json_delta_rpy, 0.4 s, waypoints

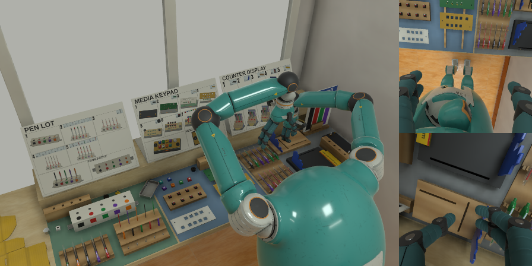R 551 -367 94, 2 -15 -99, -35 92 -14, 30, tips 0 -24 145, 12 23 146, -12 23 146. L 299 -57 392, 0 0 -100, 0 -100 0, 126, tips 0 75 145, 12 -74 147, -12 -74 147. Base. Camera -497 682 1259, 69 -36 -63, -46 -89 0

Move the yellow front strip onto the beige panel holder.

{"right": {"position": {"x": -55.3, "y": -47.7, "z": -4.8}, "rotation": {"roll": -14.1, "pitch": 11.1, "yaw": 24.0}, "thumb": {"thumb_x": 0.0, "thumb_y": 0.5, "thumb_z": 0.1}, "index": {"index_x": 0.0, "index_y": -0.6, "index_z": -0.1}, "middle": {"middle_x": 0.0, "middle_y": 0.1, "middle_z": -0.1}}, "left": {"position": {"x": 0.0, "y": 0.0, "z": 0.1}}, "base": {"forward": 0.0, "left": 0.2, "turn_left": 0.0}}
